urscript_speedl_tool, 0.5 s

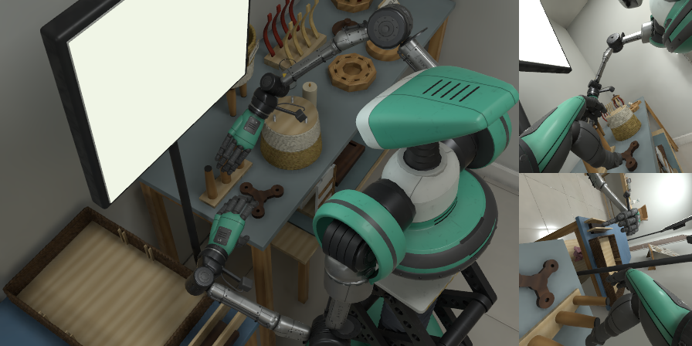R -123 1340 1127, -49 86 11, -28 -4 -96, 96, tips 15 -12 123, 21 106 124, 4 106 125, -13 107 122, -28 104 102. L -81 1329 901, 36 64 68, -23 77 -60, 78, tips 15 0 124, 21 -93 125, 4 -93 125, -12 -94 122, -28 -95 107. Base. Camera 1506, -3 78 62, 100 4 0

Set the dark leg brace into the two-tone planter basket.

speedl(in_tool([0.162, 0.058, 0.040, 0.00, 0.80, -0.22]), a=5) # right
rq_move(0) # right
set_thumb([0.000, 0.000, 0.000]) # right
set_index([0.000, 0.000, 0.000]) # right
set_middle([0.000, 0.000, 0.000]) # right
set_ring([0.000, 0.000, 0.000]) # right
set_little([0.000, 0.000, 0.000]) # right
speedl(in_tool([0.000, 0.000, 0.000, 0.00, 0.00, 0.00]), a=5) # left
rq_move(47) # left
set_thumb([0.000, 0.000, 0.000]) # left
set_index([0.000, 0.000, 0.000]) # left
set_middle([0.000, 0.000, 0.000]) # left
set_ring([0.000, 0.000, 0.000]) # left
set_little([0.000, 0.000, 0.000]) # left
set_base([0.000, 0.000, 0.000])
